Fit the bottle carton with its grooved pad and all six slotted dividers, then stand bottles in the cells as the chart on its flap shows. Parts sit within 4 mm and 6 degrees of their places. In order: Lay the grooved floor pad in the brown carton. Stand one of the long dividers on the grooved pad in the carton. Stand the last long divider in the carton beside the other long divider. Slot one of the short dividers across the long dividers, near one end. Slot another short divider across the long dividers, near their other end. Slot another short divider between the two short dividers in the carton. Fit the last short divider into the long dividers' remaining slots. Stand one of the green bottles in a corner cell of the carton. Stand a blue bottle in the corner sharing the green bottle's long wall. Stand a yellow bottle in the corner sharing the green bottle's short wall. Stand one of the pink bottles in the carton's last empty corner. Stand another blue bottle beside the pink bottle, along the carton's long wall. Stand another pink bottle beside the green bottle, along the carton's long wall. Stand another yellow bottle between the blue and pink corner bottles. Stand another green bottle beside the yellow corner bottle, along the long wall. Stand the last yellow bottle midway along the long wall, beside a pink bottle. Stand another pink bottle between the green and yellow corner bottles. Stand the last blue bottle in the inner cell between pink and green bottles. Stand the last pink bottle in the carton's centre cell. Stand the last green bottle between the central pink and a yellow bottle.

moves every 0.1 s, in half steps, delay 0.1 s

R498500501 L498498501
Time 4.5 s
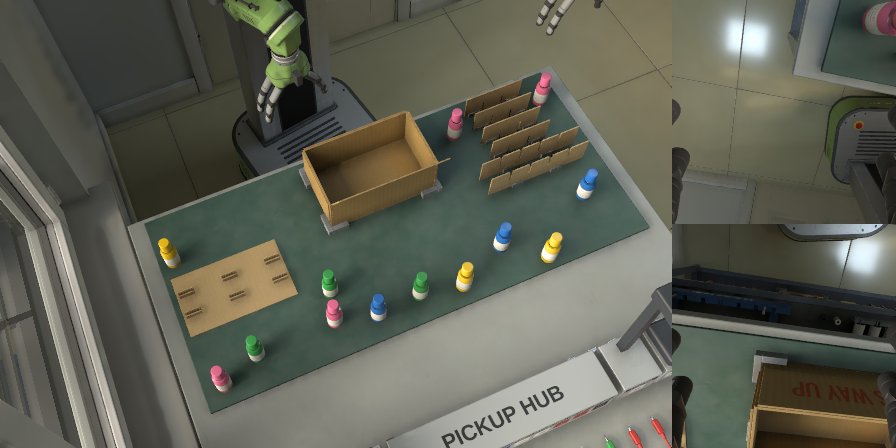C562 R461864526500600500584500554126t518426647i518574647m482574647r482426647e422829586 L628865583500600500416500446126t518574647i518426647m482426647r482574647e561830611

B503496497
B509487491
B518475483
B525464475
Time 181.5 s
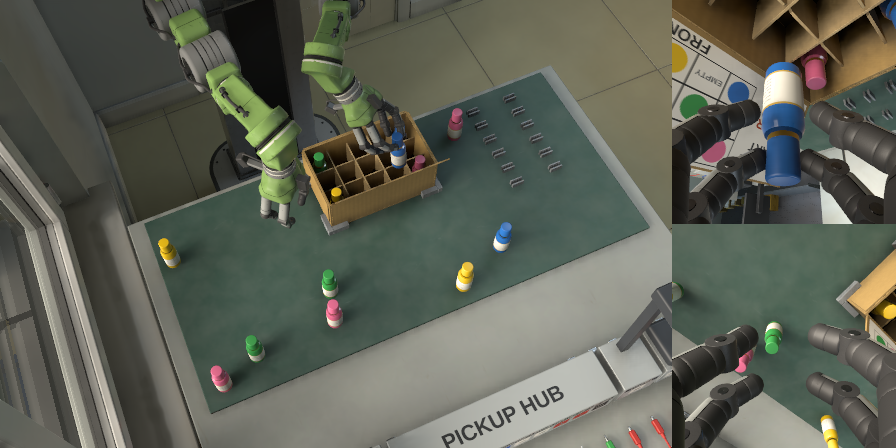C562 R463834437500600500541500591031t519477646i518523647m482523647r482477647e427798501 L516858490553582478538500593030t518523646i518477646m482482647r482517647e490835575

L499566503
L499570503
L499570503498502501500
L499570503
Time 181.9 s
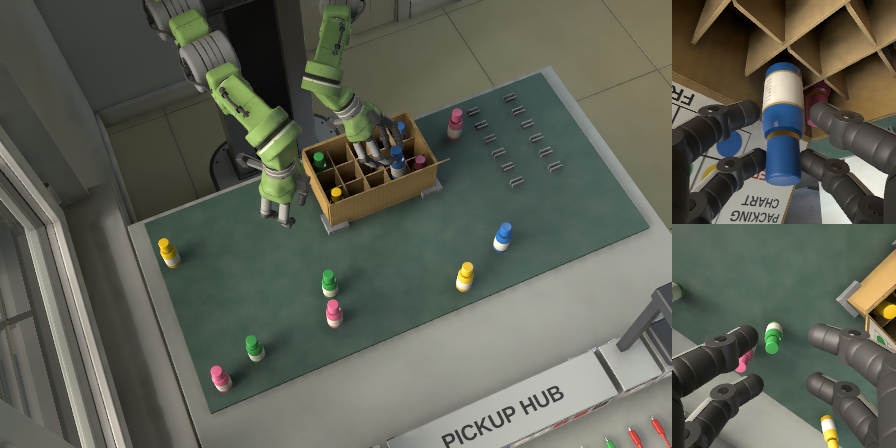C562 R463835437500600500541500591031t519477646i518523647m482523647r482477647e427798501 L516872490555581479538499593030t518523646i518477646m482482647r482517647e491838578

L499564503
L499546503
L499528503
L499512503
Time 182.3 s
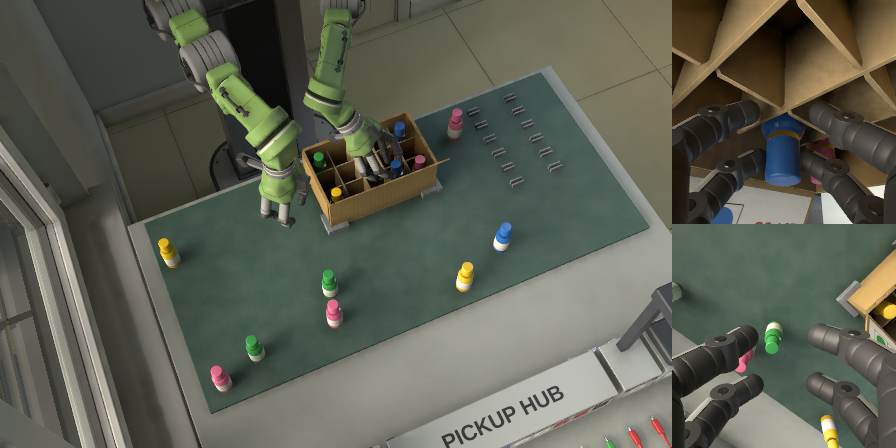C562 R463835437500600500541500591031t519477646i518523647m482523647r482477647e427798501 L516886490554581478538499592030t518523646i518477646m482482647r482517647e491841580

hold
hold
hold
Lm500494500r500506500
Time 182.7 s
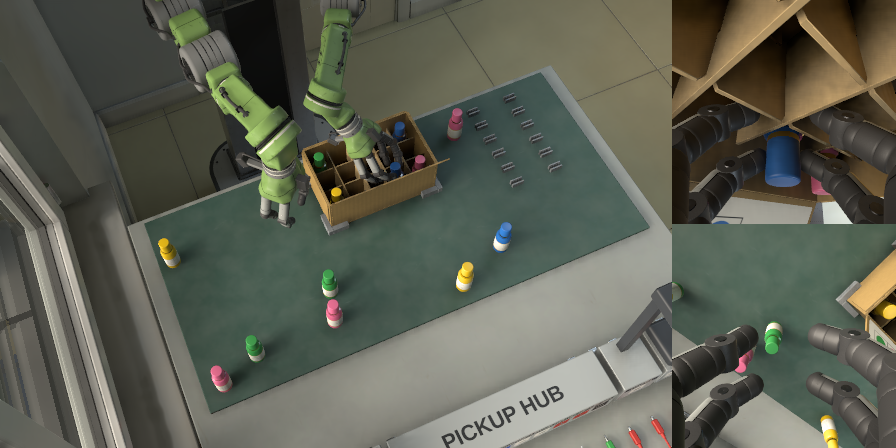C562 R463834437500600500541500591031t519477646i518523647m482523647r482477647e427798501 L516887490554581478538500592030t518523646i518477646m482482647r482517647e491841581

Lm500492500r500508500
Lm500493499r500507499
Lm500495500r500505500
Lm500499500r500501500
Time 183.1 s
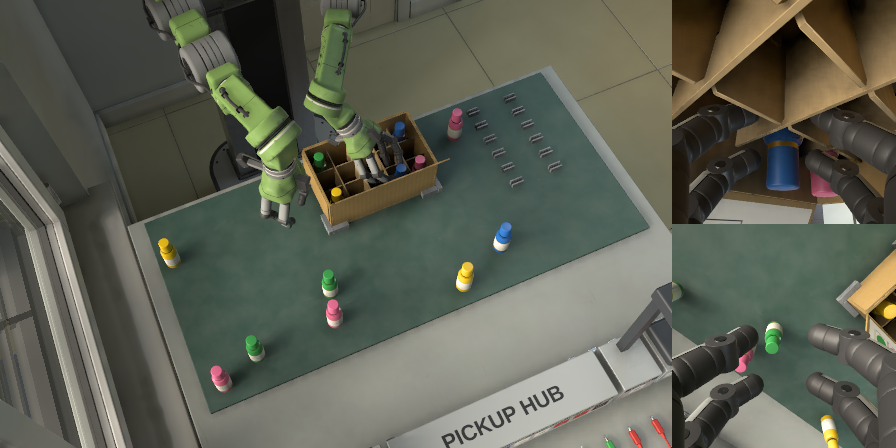C562 R463835437500600500541500591031t519477646i518523647m482523647r482477647e427798500 L516888490554581478538499592030t518523646i518477646m482476647r482524647e491841581

Lm500502500r500499500
Lr500498500
hold
hold
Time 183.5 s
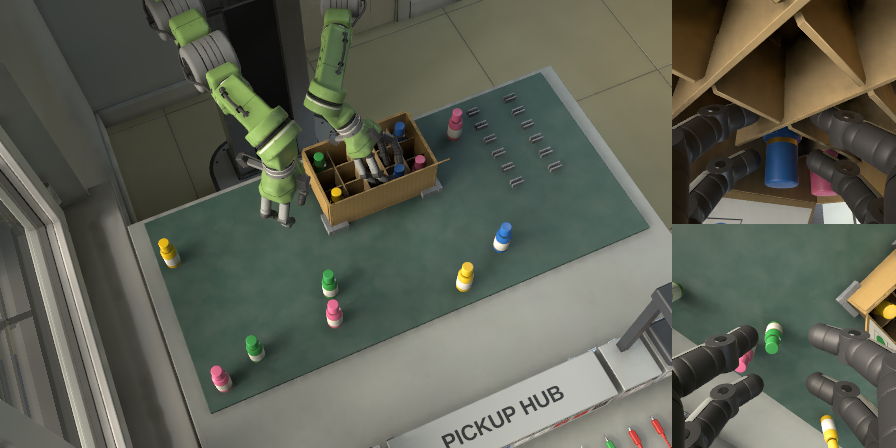C562 R463834437500600500541500591031t519477646i518523647m482523647r482477647e427798501 L516887490554581478538499592030t518523646i518477646m482477647r482524647e491841581

hold
L500484500
L500466500
L499444503
L500430504
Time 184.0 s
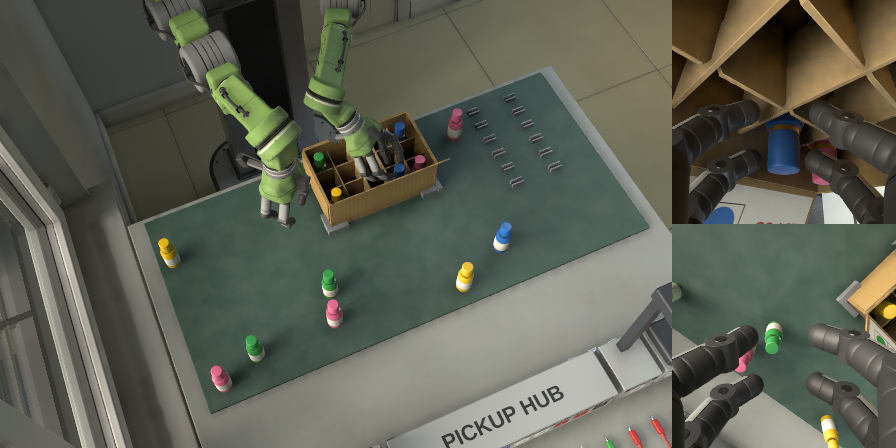C562 R463835437500600500541500591031t519477646i518523647m482523647r482477647e427798501 L516884490554581478539499592030t518523646i518477646m482477647r482523647e491840580

L501438504501500502500
L510452503502502506500
L535466507507506512500
L562480514510508520500
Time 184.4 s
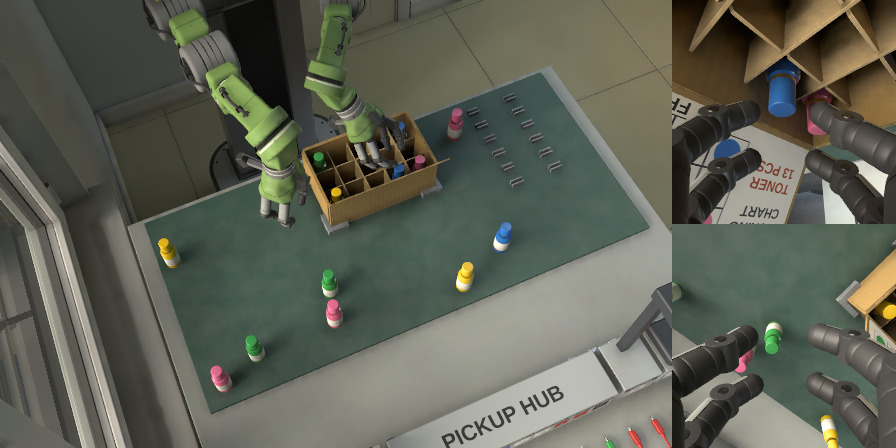C562 R463834437500600500541500591031t519477646i518523647m482523647r482477647e427798501 L517871490552582478539500592030t518523646i518477646m482477647r482523647e491839579

L582492521512510523500
L591502528515512526500
L592512536515514526500
L588518542515514526500
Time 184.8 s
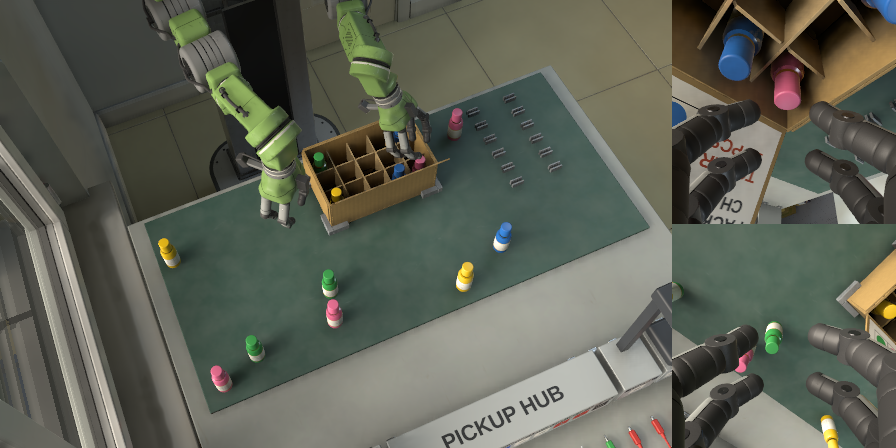C562 R463835437500600500541500591031t519477646i518523647m482523647r482477647e427798501 L533869495535592482547500588030t518523646i518477646m482477647r482523647e493837577

L585522550517512526500
L581522558518512523500
L571518564516510519500
L559512571514510518500
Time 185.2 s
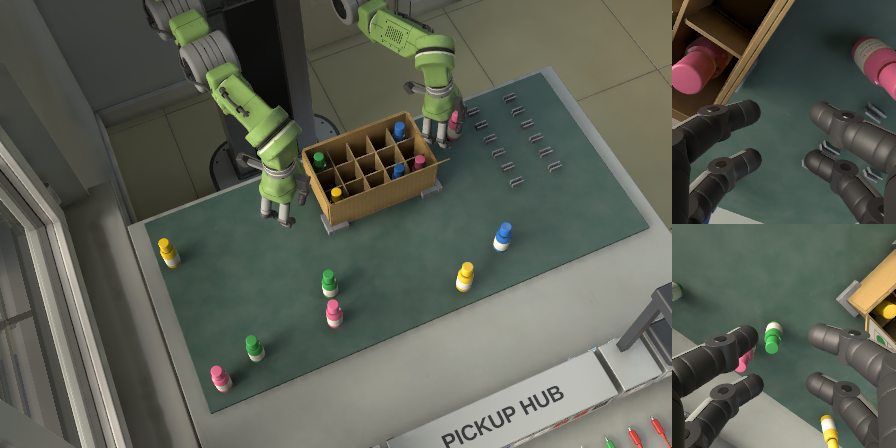C562 R463835437500600500541500591031t519477646i518523647m482523647r482477647e427798501 L551874506514599491555500583030t518523646i518477646m482477647r482523647e500835573

L543504569512508514500
L527500560510506509500
L513500542506504504500
L506500526503502503500
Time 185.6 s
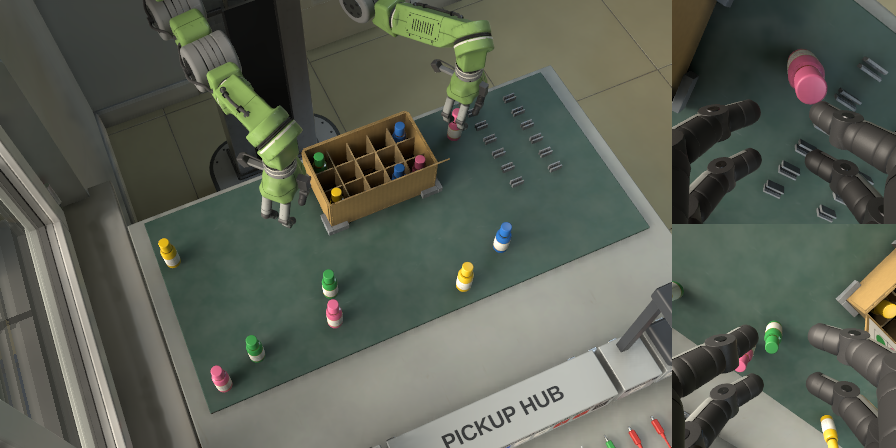C562 R464834437500600500541501591031t519477646i518523647m482523647r482477647e427798501 L560876521501600498560501580030t518523646i518477646m482477647r482523647e505832573

L503498512
hold
L498500501
hold
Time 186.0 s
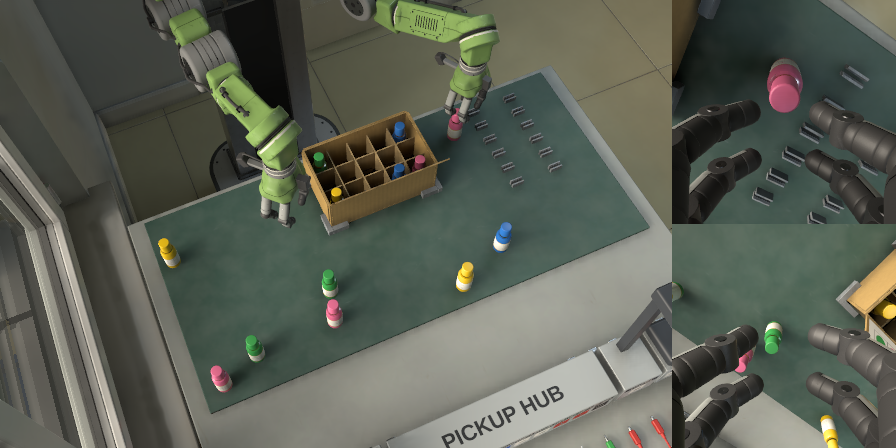C562 R463835437500600500541500591031t519477646i518523647m482523647r482477647e427798501 L561876524500600499561501579030t518523646i518477646m482477647r482523647e505832574

hold
hold
L498512501m500499500
L498526501
L496536501
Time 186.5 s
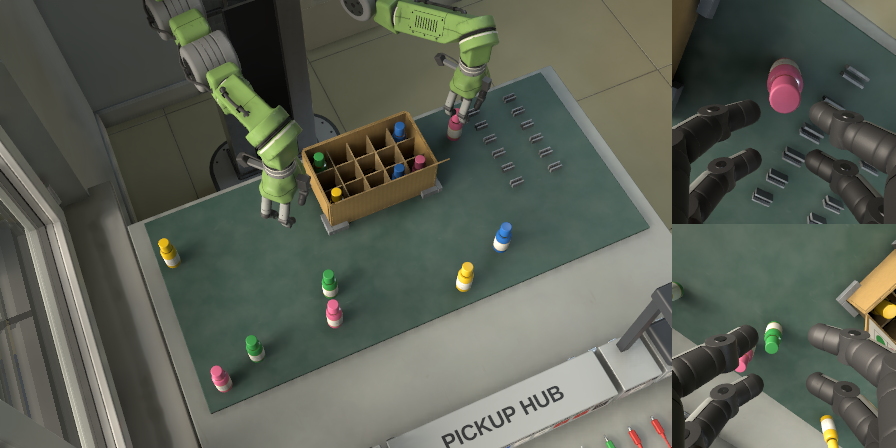C562 R463834437500600500541501591031t519477646i518523647m482523647r482477647e427798501 L561877524500600500561500579030t518523646i518477646m482477647r482523647e505832574

L498540501
L498532501
L498520501
L498508501
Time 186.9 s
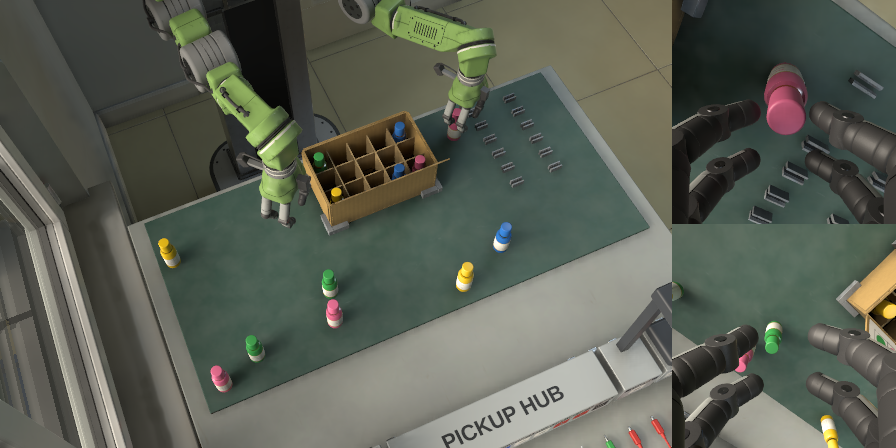C562 R464835437500600500541501591031t519477646i518523647m482523647r482477647e427798501 L561886524500600500561500579030t518523646i518477646m482476647r482523647e504835574

hold
hold
Lt500495501i500507501
hold
Li500507500
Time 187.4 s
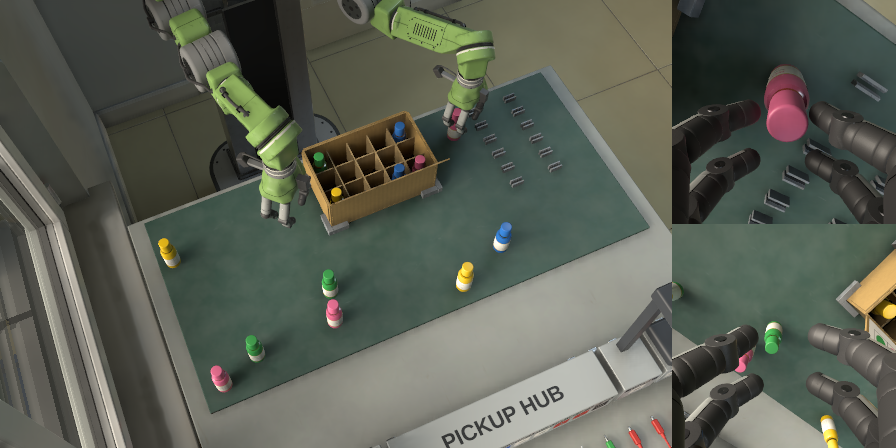C562 R463834437500600500541500591031t519477646i518523647m482523647r482477647e427798501 L561887524500600500561500579028t518522646i518478646m482476647r482523647e504835574

Lt500498500
Lt500497499i500506499
Lt500495498i500509498
Lt500494498i500510498
Lt500493497i500511497
Lt500492497i500512496
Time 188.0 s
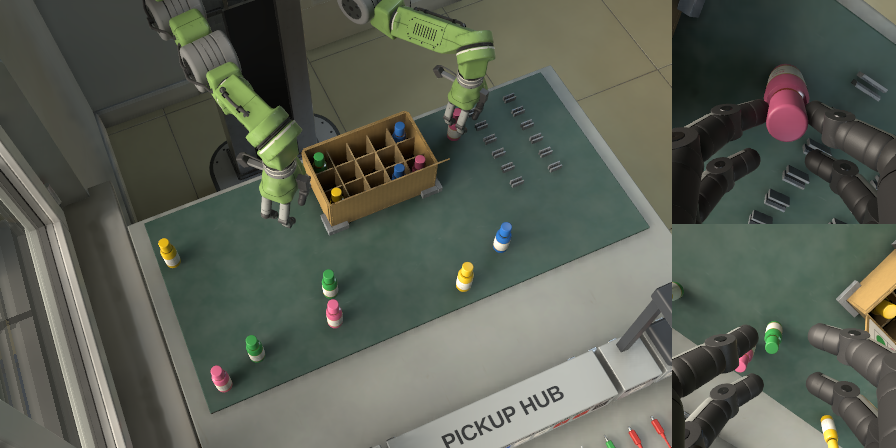C562 R463834437500600500541500591031t519477646i518523647m482523647r482477647e427798501 L561887524500600500561500579019t518519647i518484647m482476647r482523647e504835574

Lt500491496i500512495
hold
hold
L499488503
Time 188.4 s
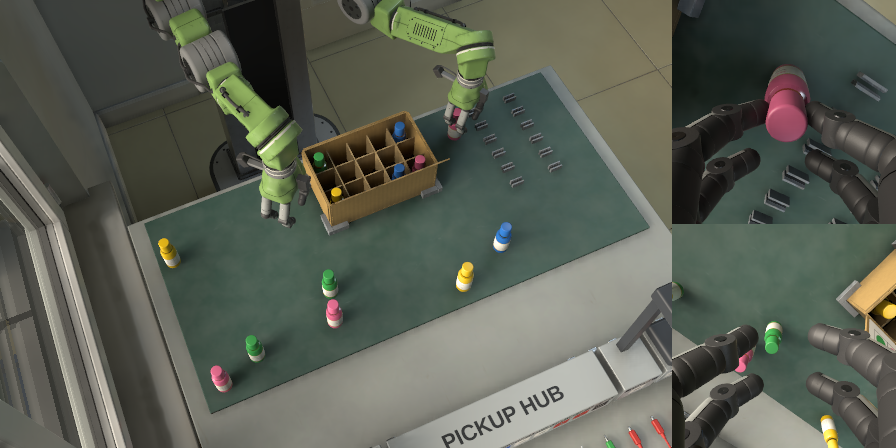C562 R463834437500600500541500591031t519477646i518523647m482523647r482477647e427798501 L561887524500600500561500579019t518519646i518484647m482476647r482523647e504835574

L499474503
L499454503502500499500
L496432500
L489416494
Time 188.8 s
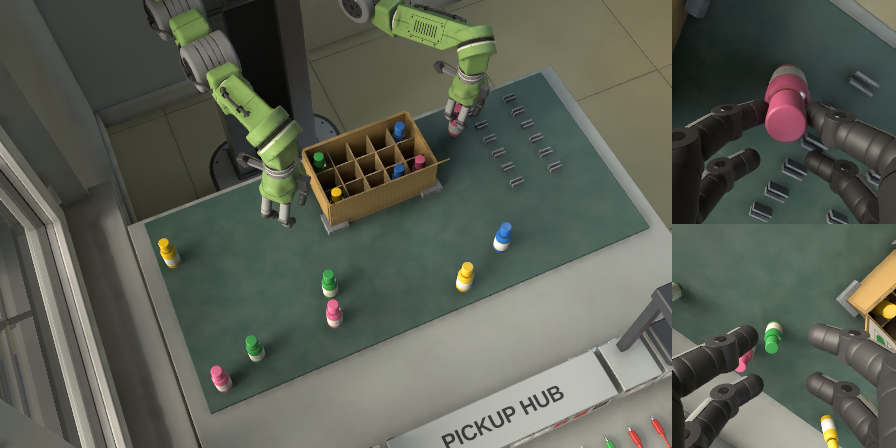C562 R464834437500600500541501591031t519477646i518523647m482523647r482477647e427798501 L561882524500600500561500579019t518519646i518484647m482476647r482523647e504834574

L481408484
L464414469
L448426456501500502500
L432442450
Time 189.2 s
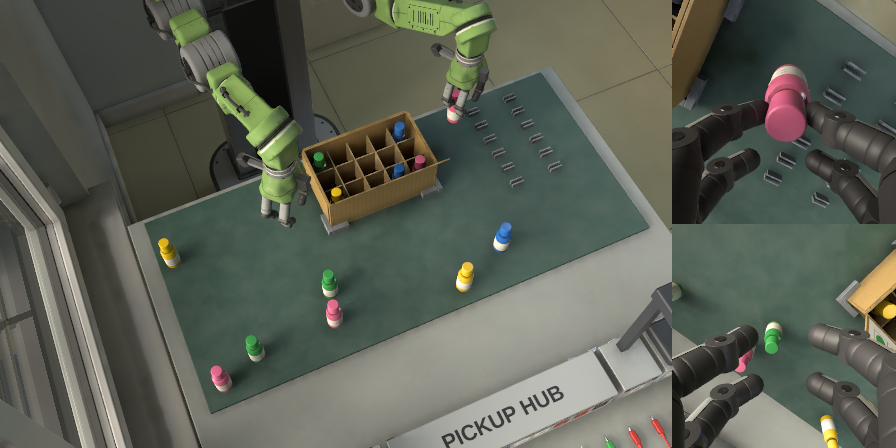C562 R464834437499600500541501591031t519477646i518523647m482523647r482477647e427798501 L557863520501600500561500579019t518519646i518484647m482476647r482523647e505826572

L422456450501500502500
L412472458
L406484465501500504500
L402492471
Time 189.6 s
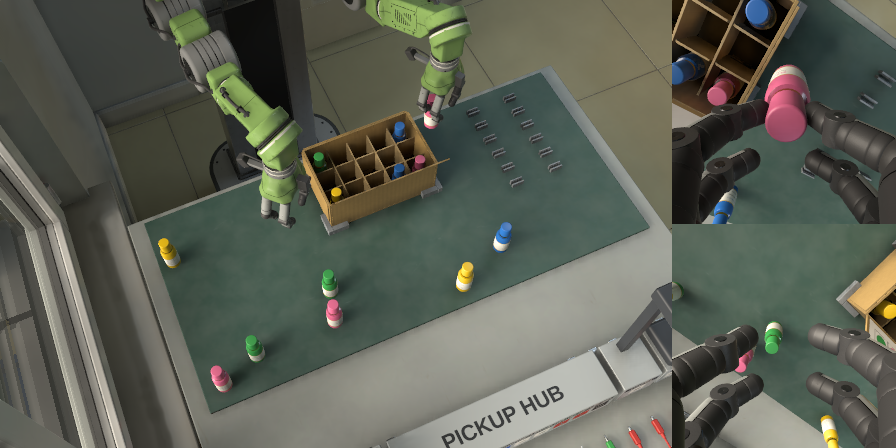C562 R463835437499600500541500591031t519477646i518523647m482523647r482477647e427798501 L541853509500600501561499579019t518519646i518484647m482476647r482523647e502818569

L400498476
L399502480499500503500
L398504483500500504500
L399504485
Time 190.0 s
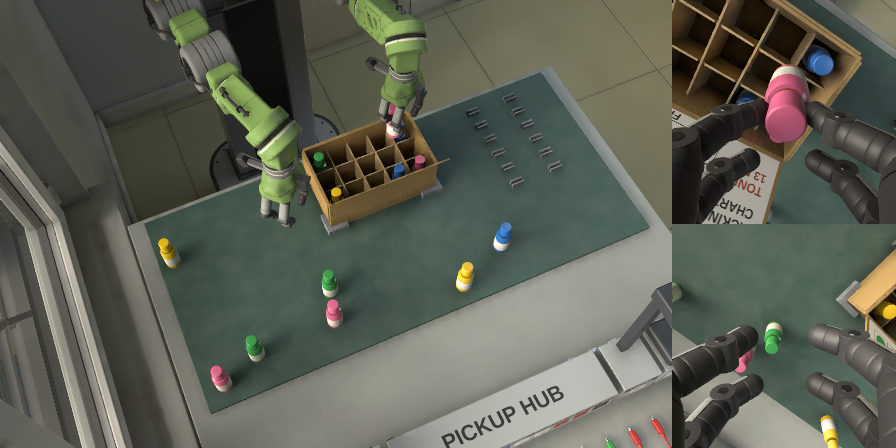C562 R463834437499600500541500591031t519477646i518523647m482523647r482477647e427798501 L520853502499600502561499579019t518519646i518484647m482476647r482523647e497817570

L403502489501500504500
L415502493501500504500
L431502495501500504500
L454502497
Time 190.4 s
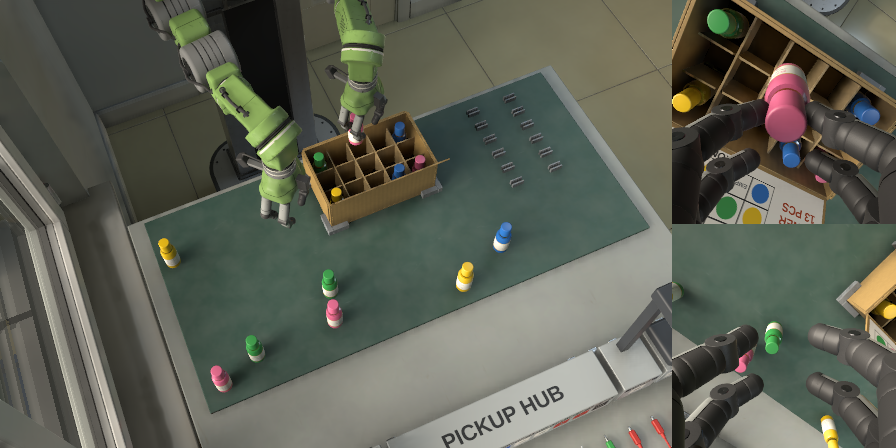C562 R463835437500600500541500591031t519477646i518523647m482523647r482477647e427798501 L499853499498600503561499579019t518519646i518484647m482476647r482523647e493817570

L471500499
hold
L496498501499500503500
hold
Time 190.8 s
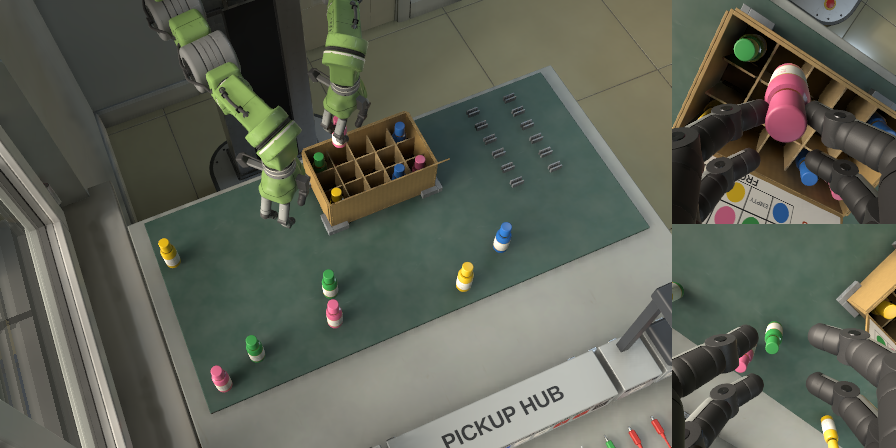C562 R463835437500600500541500591031t519477646i518523647m482523647r482477647e427798501 L492854498497600503561500579019t518519646i518484647m482476647r482523647e492817569

hold
L501512504499500503500
L503528503495500504500e503518512
L503544501e502520514
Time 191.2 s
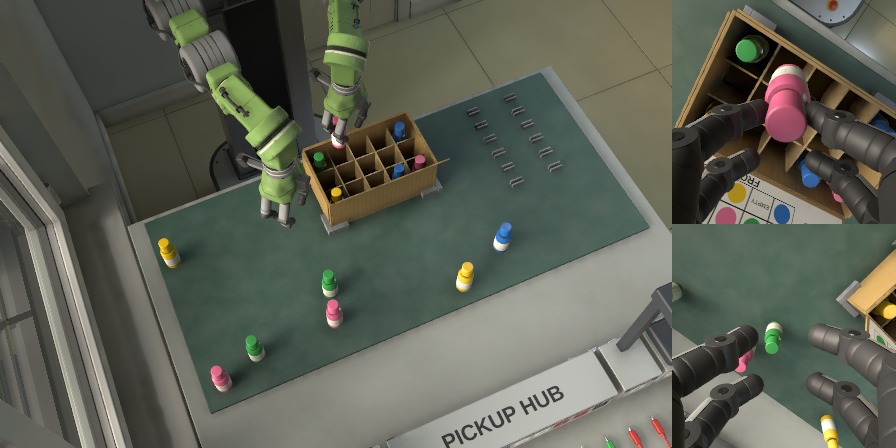C562 R463834437500600500541500591031t519477646i518523647m482523647r482477647e427798501 L492855498495600503561501579019t518519646i518484647m482476647r482523647e492818569

L501554502
L499558503
L499558503498500501500
L499560503
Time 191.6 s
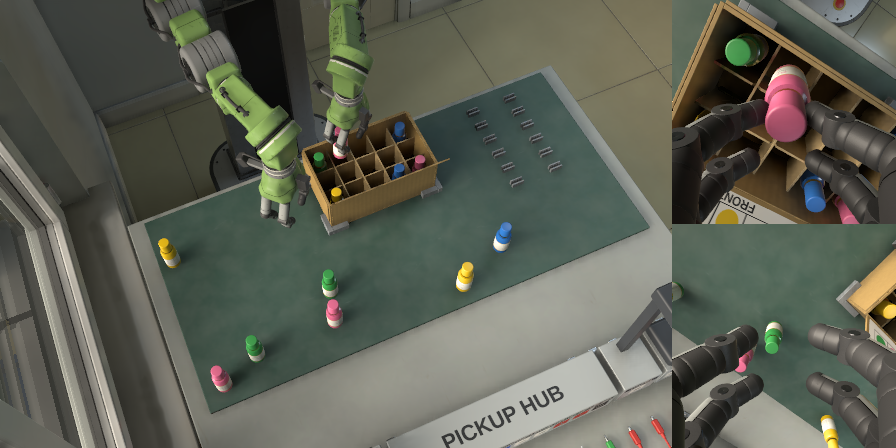C562 R463834437500600500541501591031t519477646i518523647m482523647r482477647e427798500 L492866498494600501561503579019t518519646i518484647m482476647r482523647e492824572

L499560503
L499554503
L501548502
L499536503
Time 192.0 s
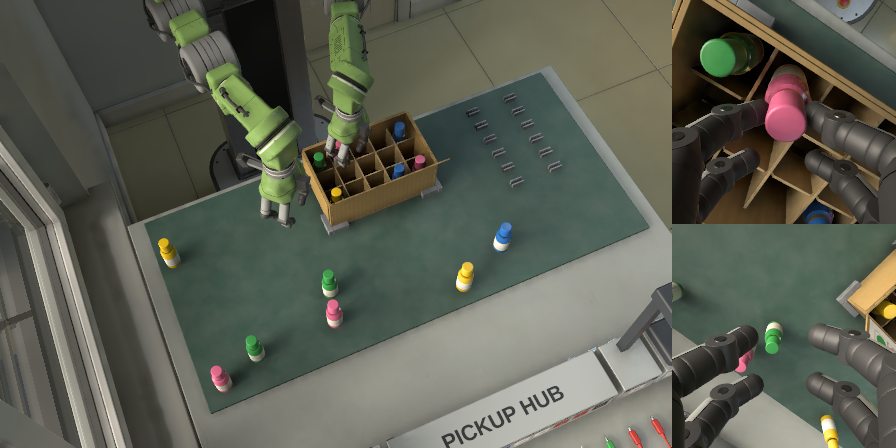C562 R463834437500600500541500591031t519477646i518523647m482523647r482477647e427798500 L492880498493600501561503579019t518519646i518484647m482476647r482523647e492831574

L499520503
L501508502
hold
Lt500499501i500503499
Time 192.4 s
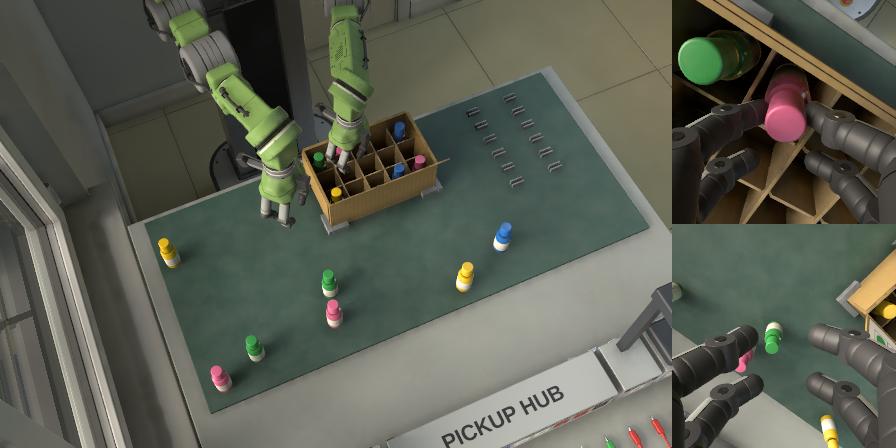C562 R463834437500600500541500591031t519477646i518523647m482523647r482477647e427798500 L492885498494600500561504579019t518519646i518484647m482476647r482523647e492833574

Li500504498
Lt500503501i500497499
Lt500504499i500493499
Lt500505498i500492500
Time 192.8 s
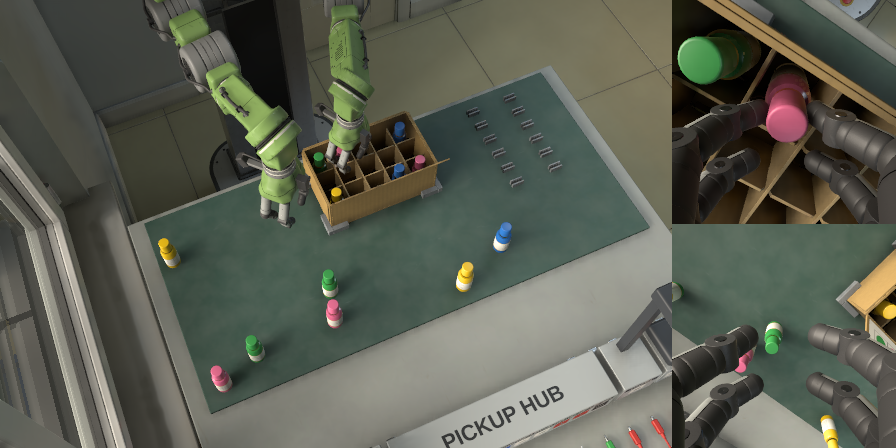C562 R463834437500600500541500591031t519477646i518523647m482523647r482477647e427798500 L492885498494600500561504579021t519520647i518483647m482476647r482522647e492833574

Lt500502498
Lt500499499i500499501
Lt500498500i500502501
Lt500498501
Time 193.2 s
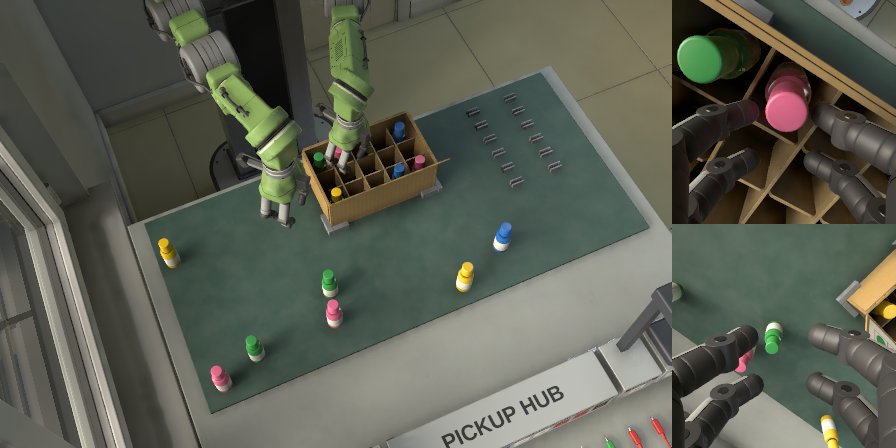C562 R463834437500600500541500591031t519477646i518523647m482523647r482477647e427798500 L492885498494600500561504579031t518523645i518476647m482476647r482522647e492833574

Li500502500
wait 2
L499482503
L497460503500500500500
L499430503496500495500
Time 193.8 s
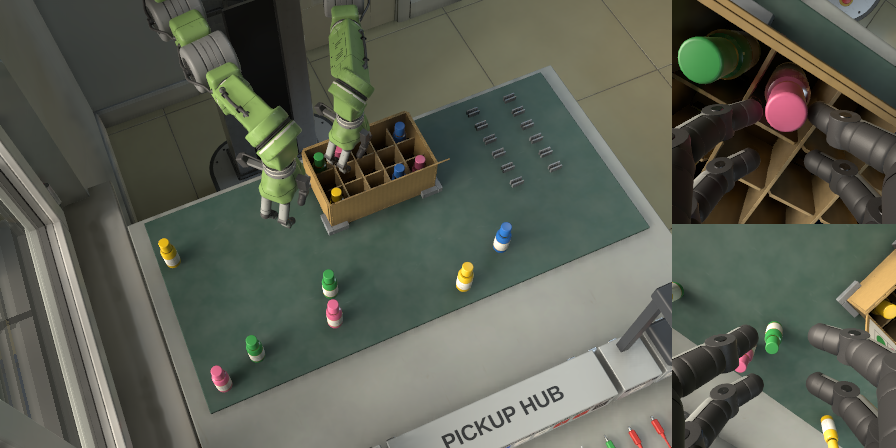C562 R463835437500600500541500591031t519477646i518523647m482523647r482477647e427798500 L492884498494600500561504579027t518522646i518478647m482476647r482523647e492832574

L501406502494500491500t500501500i500499500
L509398496490500487500
L522404485487500479500
L543426468484500476500
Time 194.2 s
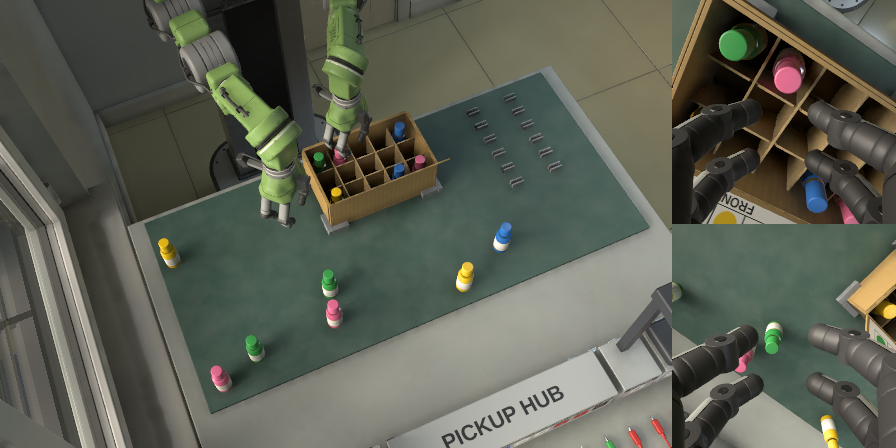C562 R463834437500600500541500591031t519477646i518523647m482523647r482477647e427798500 L493865497500600495561504579029t518523646i518478647m482476647r482523647e492827574

L564448450481500475500i500500499
L575464440484500476500
L574472433487498479500
L572476428490498485500
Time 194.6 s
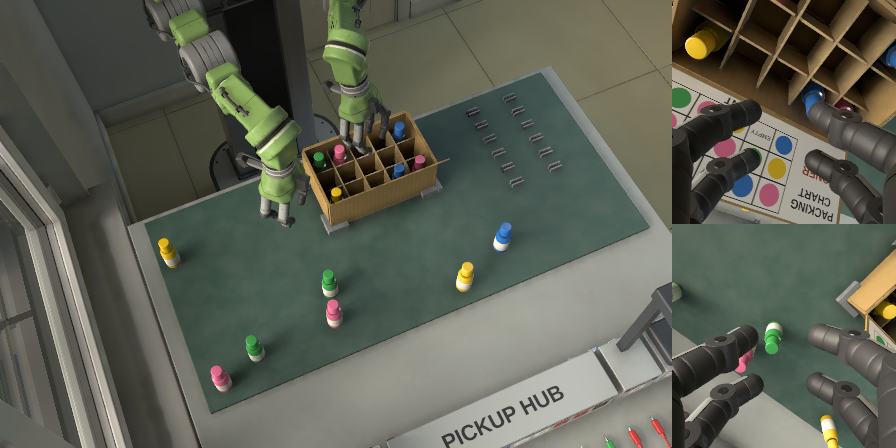C562 R463834437500600500541500591031t519477646i518523647m482523647r482477647e427798500 L506853487518597483562502579029t518523646i518478647m482476647r482523647e492823568

L568478423492500490500
L565482420
L566484417496500495500e527470427
L565492416493500494500e526472431
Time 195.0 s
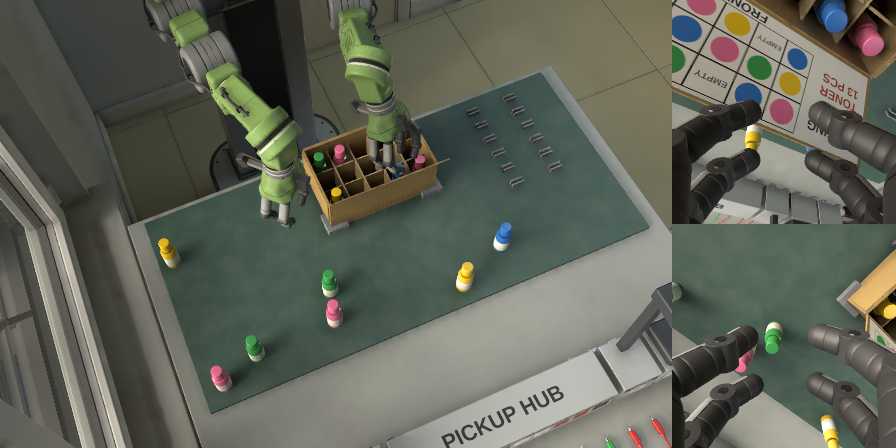C562 R463835437500600500541501591031t519477646i518523647m482523647r482477647e427799501 L522848470525595479561501579029t518523646i518478646m482476647r482523647e496821553

L561500415492500490500
L556510415488500487500
L554516414485500484500
L551528417483500479500
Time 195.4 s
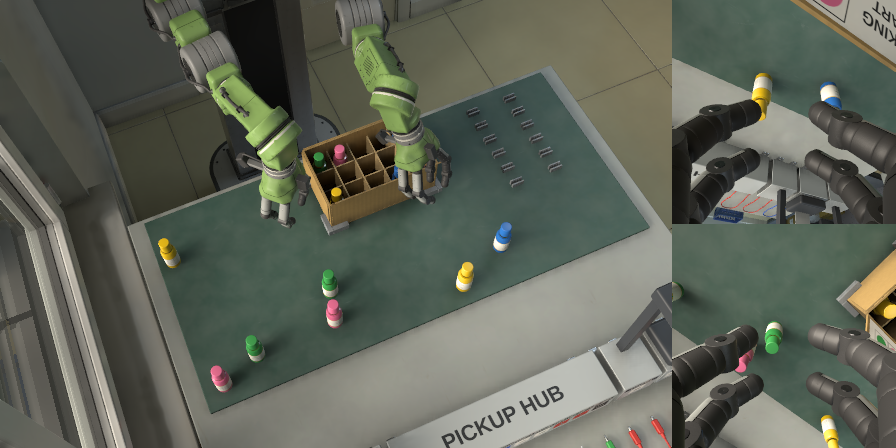C562 R463835437500600500541501591031t519477646i518523647m482523647r482477647e427799501 L537848451531592475561501579029t518523646i518478646m482476647r482523647e501816539

L547540419480500476500
L539560430480500476500
L530574445480500476500
L516578465481502480500
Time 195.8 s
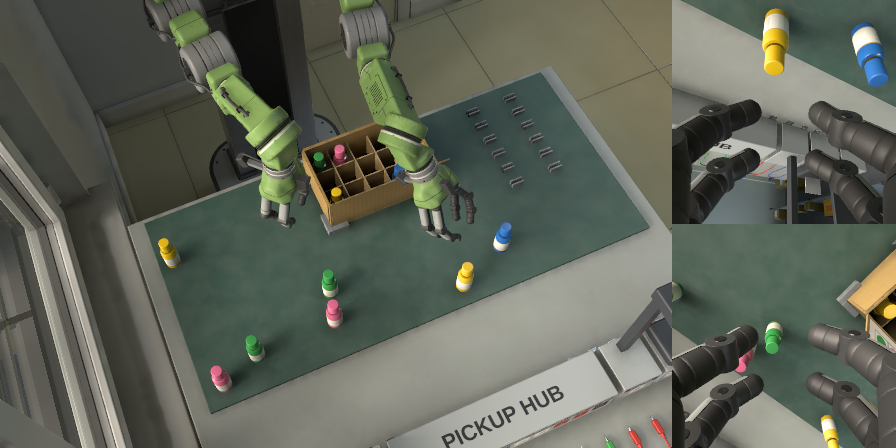C562 R463835437500600500541501591031t519477646i518523647m482523647r482477647e427799501 L548857434546582466560499580029t518523646i518478646m482476647r482523647e503816530

L506570483485502484500
L500552496489500489500
L498532501493500494500
L497518503497502497500
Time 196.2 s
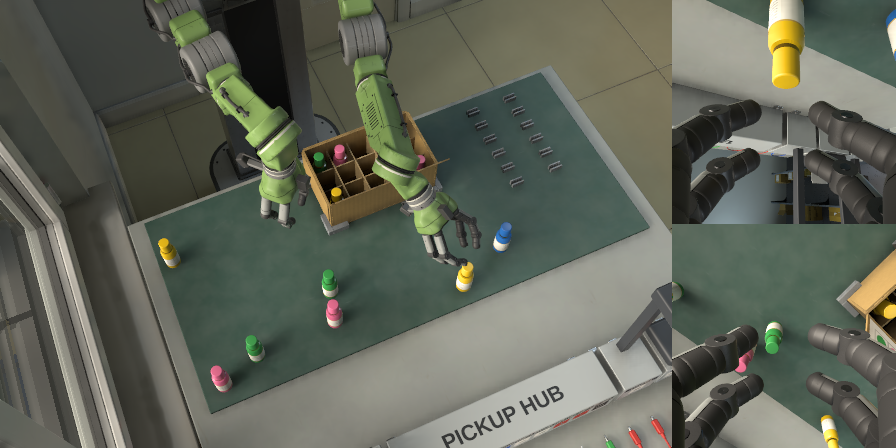C562 R463835437500600500541500591031t519477646i518523647m482523647r482477647e427798501 L551871428556572458560500580029t518523646i518478646m482476647r482523647e502820530

hold
hold
hold
L508512499t500501500i500499500r500501500
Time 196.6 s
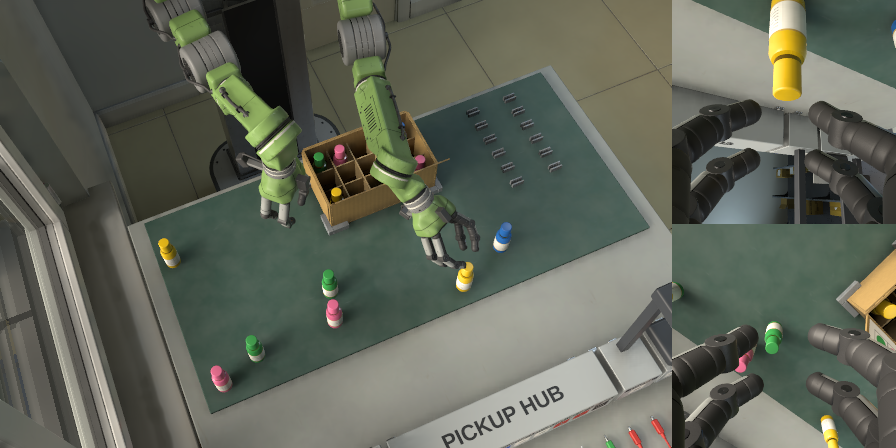C562 R463835437500600500541500591031t519477646i518523647m482523647r482477647e427798501 L551874428556571457561500579029t518523646i518478646m482476647r482523647e502821531

L516524491
L521534487
L522538485
L517534489
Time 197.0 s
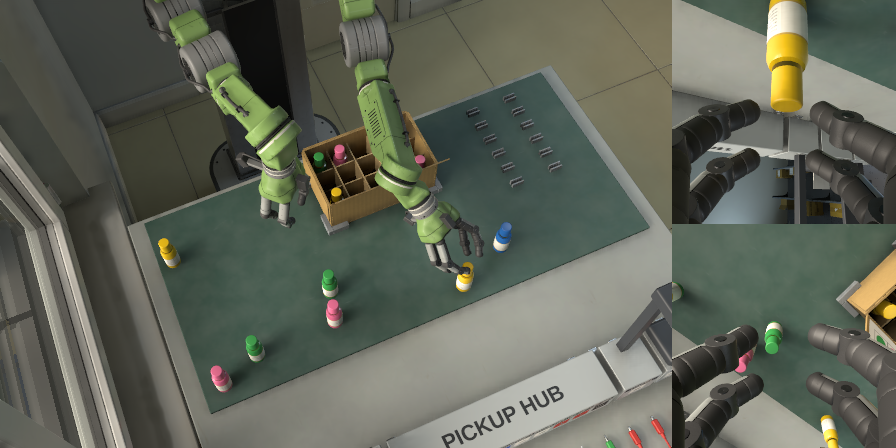C562 R463834437500600500541501591031t519477646i518523647m482523647r482477647e427798501 L554878426556571457561500579031t518524646i518477646m482476647r482524647e503819527

L510520494e511466470
L504508499e507474480
hold
hold
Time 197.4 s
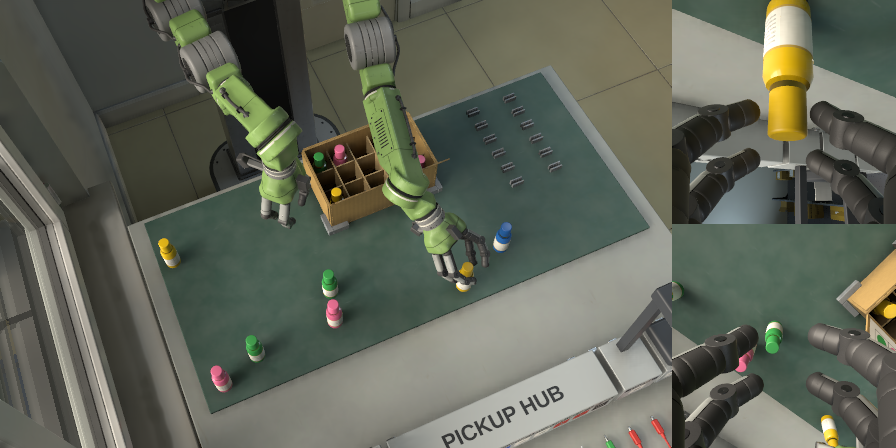C562 R463834437500600500541500591031t519477646i518523647m482523647r482477647e427798501 L557884423556571457561500579031t518524646i518477646m482476647r482524647e506814522

L500496504
hold
hold
hold
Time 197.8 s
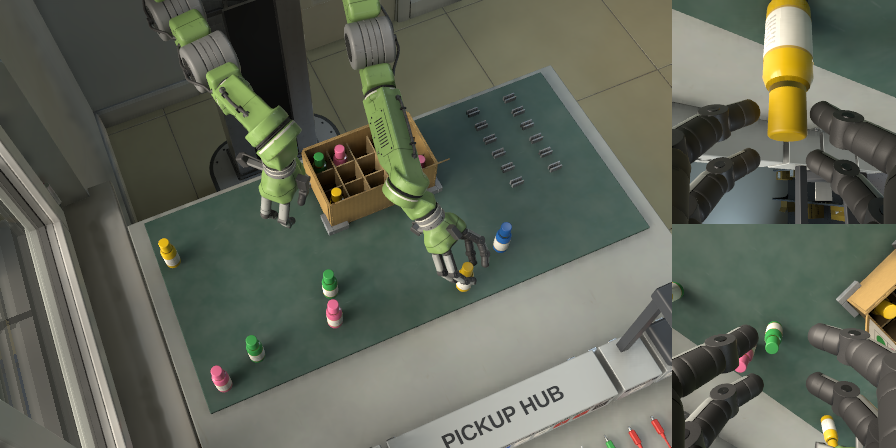C562 R463835437500600500541500591031t519477646i518523647m482523647r482477647e427798501 L557884424556571457561500579031t518524646i518477646m482476647r482524647e506814522

L500496506
hold
hold
hold
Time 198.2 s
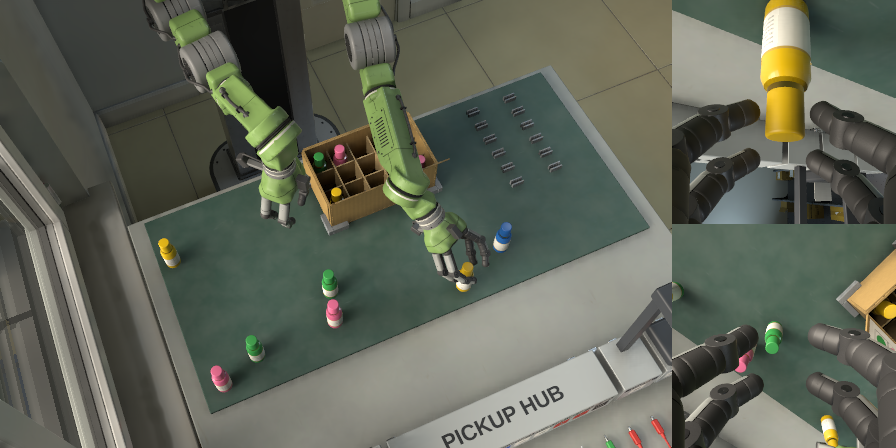C562 R463835437500600500541500591031t519477646i518523647m482523647r482477647e427798501 L557884424556571457561500579031t518524646i518477646m482476647r482524647e506814523

hold
Lt500494501i500507501
hold
Lt500495500i500508500
hold
